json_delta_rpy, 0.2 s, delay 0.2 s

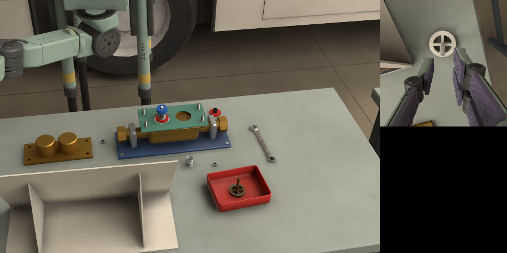R 848 -240 88, -1 0 -100, -18 -98 0, 24. Base. Camera 1814 241 1130, -76 3 -65, 2 100 3

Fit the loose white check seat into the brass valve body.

{"arm": {"position": {"x": 0.1, "y": -0.3, "z": 0.0}}}
